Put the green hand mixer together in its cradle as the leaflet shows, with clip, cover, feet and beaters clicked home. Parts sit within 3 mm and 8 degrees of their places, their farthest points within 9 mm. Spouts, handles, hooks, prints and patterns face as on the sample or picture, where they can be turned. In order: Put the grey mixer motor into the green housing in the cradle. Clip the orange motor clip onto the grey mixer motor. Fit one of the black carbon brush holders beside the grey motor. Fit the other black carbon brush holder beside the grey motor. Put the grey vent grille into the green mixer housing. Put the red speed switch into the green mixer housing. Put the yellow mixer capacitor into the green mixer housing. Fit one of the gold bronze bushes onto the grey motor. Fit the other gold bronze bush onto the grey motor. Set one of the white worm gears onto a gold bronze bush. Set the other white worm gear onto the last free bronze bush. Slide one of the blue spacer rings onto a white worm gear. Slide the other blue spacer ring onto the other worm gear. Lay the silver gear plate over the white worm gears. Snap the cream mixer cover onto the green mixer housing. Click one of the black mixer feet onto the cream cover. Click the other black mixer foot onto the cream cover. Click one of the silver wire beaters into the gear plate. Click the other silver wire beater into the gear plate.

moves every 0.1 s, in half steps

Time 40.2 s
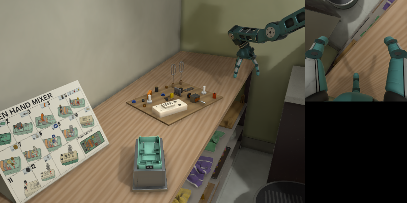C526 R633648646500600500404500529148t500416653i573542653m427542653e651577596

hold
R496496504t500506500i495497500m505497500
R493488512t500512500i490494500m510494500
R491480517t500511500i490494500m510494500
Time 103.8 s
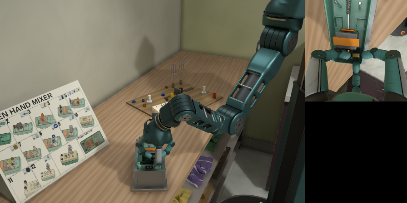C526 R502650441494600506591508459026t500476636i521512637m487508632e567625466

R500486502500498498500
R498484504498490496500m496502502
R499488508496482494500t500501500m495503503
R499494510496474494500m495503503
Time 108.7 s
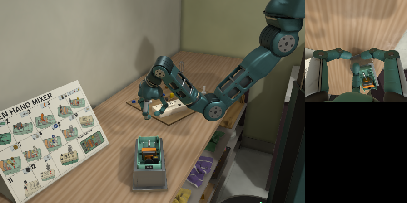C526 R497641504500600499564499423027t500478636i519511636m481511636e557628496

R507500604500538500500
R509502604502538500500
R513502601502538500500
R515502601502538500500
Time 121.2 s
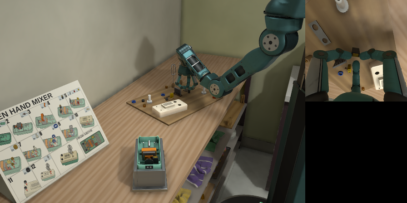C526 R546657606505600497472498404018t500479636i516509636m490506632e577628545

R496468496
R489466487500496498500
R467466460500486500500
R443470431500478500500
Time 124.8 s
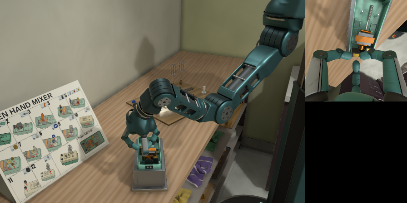C526 R491640441503600507595499468017t500479636i516509637m490506632e555613464

R498510502
hold
R500500500
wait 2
R500504500499502492500
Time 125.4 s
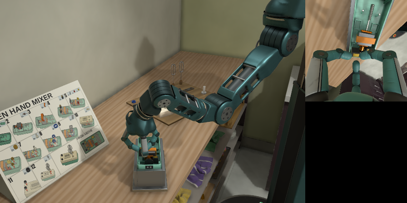C526 R491641441503600506595499468017t500479636i516509637m490506632e555613464

R500510500499502484500
R498516500499502484500t500505497i493494494
R498522500
R498524500
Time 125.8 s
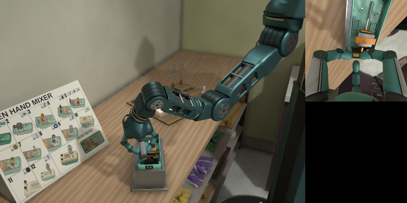C526 R491644441512599505594490467018t500479636i516509637m490506632e553610464

R502526500500500500500
R502524500
R500522500
R500514500
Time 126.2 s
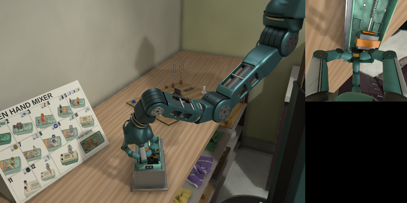C526 R491649441512599505594490467018t500479636i516509637m490506632e554612465

R500506500
hold
hold
Rt500503499i497497498
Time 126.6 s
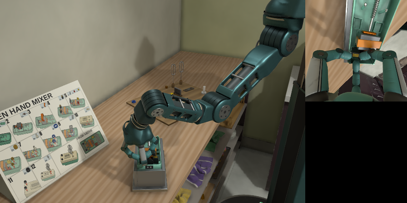C526 R491650441512599505594490466018t500479636i516509636m490506632e554612465

R500504500500500498500t500500499i499500500
Rt500499500i501500500m499501500
Rt500498500i502501500m498501500
Rt500497500i503502500m497502500
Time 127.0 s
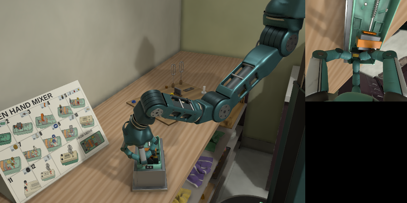C526 R491650441513599505594490466019t500478636i516509636m489506632e553612465

Rt500497500
Rt500497500i503502500m498501500
Rt500497500
Rt500498501i503502501
Rt500498501
hold
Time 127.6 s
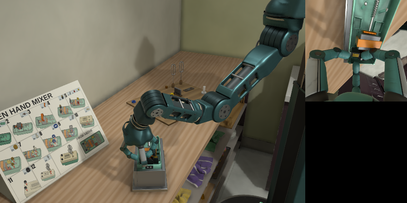C526 R491650440513599505594490466026t500474636i520511636m486508632e553612465

Rt500499501
hold
R500498502
R500492502500502500500i501501501
R500488502500508502500t500500501
R498488502500518506500t500503500m497502501
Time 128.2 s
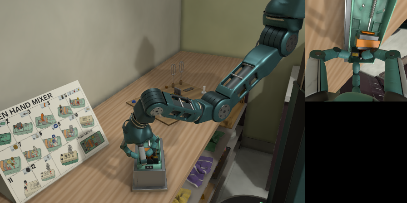C526 R491648441512599505592491463028t500473637i521512637m486508632e553611465

R500492504501526508500m496503503
R498496506501530510500i499500500m495503503
R498498506501530508500m496502503
R498498506499530508500t500501500
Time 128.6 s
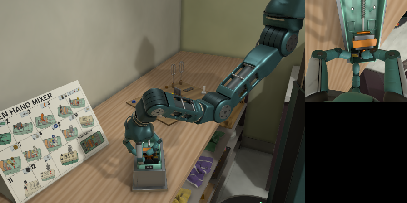C526 R491648442507600503584496446029t500476636i520512637m482511635e554611464

R500498506499532508500
R500500506499532508500
R500500506499528508500
R498498504498524506500
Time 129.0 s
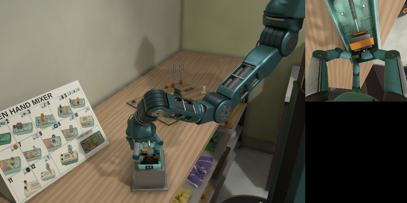C526 R490647443501600501571500429029t500477636i520512637m481511636e554612464

R500498502498516504500
hold
R500502502500502500500
hold
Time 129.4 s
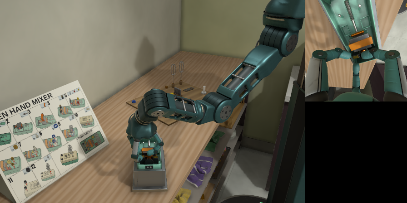C526 R490647443500600500565500424029t500477636i520512637m481511636e554612464

R500500500t500505500i495497499m504498500
hold
Ri495497500m504498500
Rt500504500i496498500m504498500
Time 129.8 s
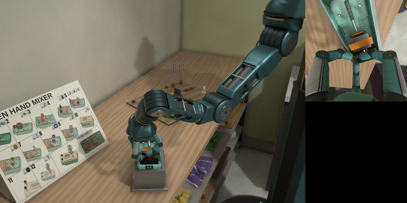C526 R490647443500600500565500424020t500482636i516509636m484509636e554612464

Ri496498500m504498500
Rt500504500i496498500m504498500
Rt500504500i496498500m504498500
Rt500504500i496498500m504498500
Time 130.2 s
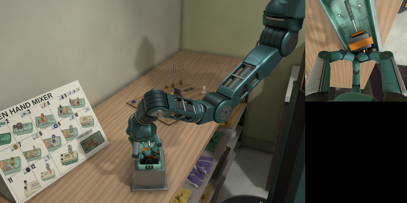C526 R490647443500600500565500424009t500487636i511506636m489507636e554612464

Rt500504500i496498500m504498500
Rt500504500i496498500m504498500
Rt500505500i496498500m504498500
Rt500505500i496498500m504497500
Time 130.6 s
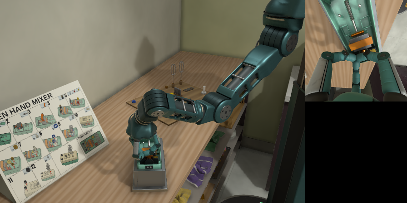C526 R490647443500600500565500424001t500491637i507504637m492504637e554612464

R500504500t500503500i498499500m502499500
R500510500t500503498i496498497m504498497
R500516500i495497496m505497496
R500520500t500505496i493496495m507496495
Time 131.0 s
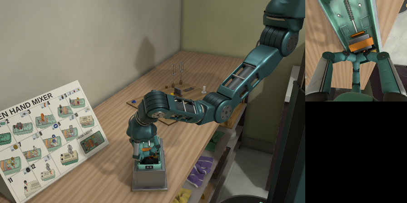C526 R490649443500600500565500424000t500492637i507504637m493504637e554612464

R500520500t500506496i491495494m509495494
hold
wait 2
R500508500
R500502500
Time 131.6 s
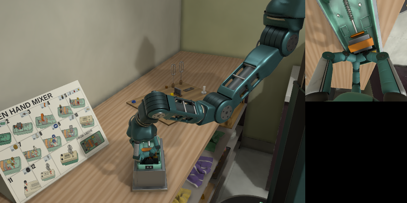C526 R490649443499600500565500424000t500493636i506503636m493504636e555612464

R500498500
R500492500
R500486500t500501497i497498496m503498496
R500480502t500493499i506503499m495503498
